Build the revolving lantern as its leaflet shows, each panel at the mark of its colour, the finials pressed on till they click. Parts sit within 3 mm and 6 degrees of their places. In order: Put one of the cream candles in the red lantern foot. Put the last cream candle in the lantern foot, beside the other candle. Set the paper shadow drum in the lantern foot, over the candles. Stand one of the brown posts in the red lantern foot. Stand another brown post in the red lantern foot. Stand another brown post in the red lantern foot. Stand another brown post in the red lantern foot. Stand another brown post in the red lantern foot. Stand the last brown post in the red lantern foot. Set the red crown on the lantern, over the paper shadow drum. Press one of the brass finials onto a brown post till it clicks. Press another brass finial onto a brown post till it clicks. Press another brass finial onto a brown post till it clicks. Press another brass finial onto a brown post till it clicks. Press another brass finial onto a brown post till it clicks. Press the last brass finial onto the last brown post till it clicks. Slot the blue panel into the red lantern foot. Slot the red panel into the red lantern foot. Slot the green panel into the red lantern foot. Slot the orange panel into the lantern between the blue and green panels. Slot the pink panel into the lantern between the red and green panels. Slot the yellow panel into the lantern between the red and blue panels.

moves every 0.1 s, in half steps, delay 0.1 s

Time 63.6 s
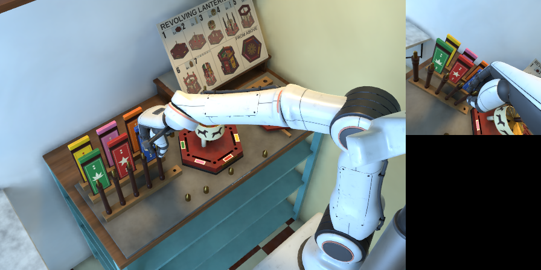C549 R460735439501600500436501577007t521554676i534582678m508581678r486557588l470556579e568630370

Rr500501496l500501497
Rl502498500
Rl501498500
hold
Rl501498501
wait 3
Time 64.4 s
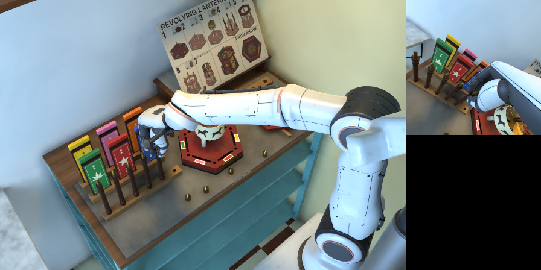C549 R460735439501600500436501577007t522554676i534582678m509581678r486558583l471554577e568630370

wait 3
R502480499
R504464501
R507458504
R515468508
R522480516
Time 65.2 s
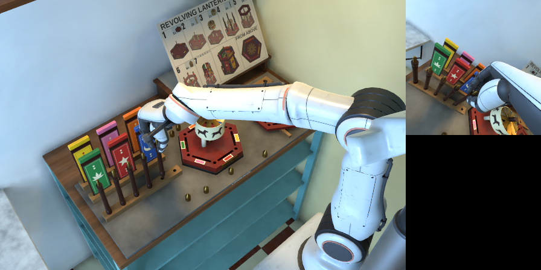C549 R461728440501600500436500577007t522554676i534582678m509581678r486558583l471554577e570630369

R525492520
R517498514
hold
hold
R509488522
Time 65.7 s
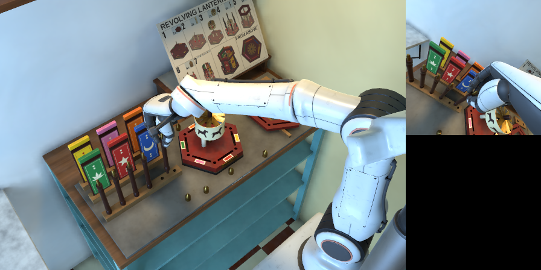C549 R465727443501600500436501577007t522554676i534582678m509581678r486558583l471554577e573630368

R518478547
R526472572
R529474589502500501500
R532480601
R532492599
